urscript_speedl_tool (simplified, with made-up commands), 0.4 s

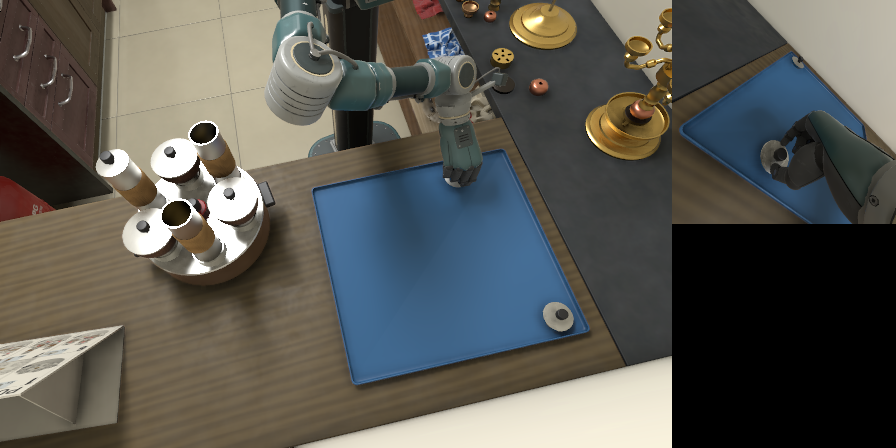R 232 777 484, -1 100 0, 31 0 -95, 18, tips 15 23 124, 15 70 125, 7 43 74, -10 40 66, -22 39 60. Base. Camera 811, -5 90 43, 100 5 0

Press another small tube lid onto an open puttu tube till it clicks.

speedl(in_tool([0.001, 0.001, 0.002, 0.00, 0.00, 0.00]), a=5)
rq_move(222)
set_thumb([0.000, 0.010, 0.000])
set_index([0.002, -0.011, 0.000])
set_middle([0.000, 0.000, 0.000])
set_ring([0.000, 0.000, 0.000])
set_little([0.000, 0.000, 0.000])
set_base([0.000, 0.000, 0.000])
